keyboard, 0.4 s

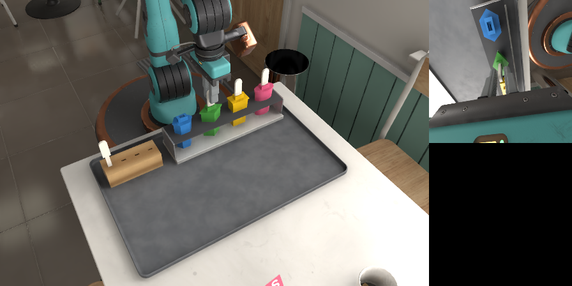R -20 621 736, 1 100 0, -50 0 87, 16. Camera 770, -1 73 68, 100 2 0

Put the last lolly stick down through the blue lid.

> a14 r1 s8 z6
